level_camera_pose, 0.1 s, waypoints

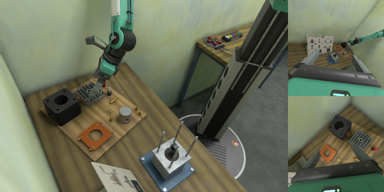R -133 546 562, -48 86 -17, -9 15 99, 110. L 537 233 185, -94 34 9, -1 -29 96, 110. Camera 754, 8 72 68, 99 -11 0
R467636390452586483491515599110 L634558296406534509499471596110

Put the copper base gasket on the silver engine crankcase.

R469640385450584477474511596110
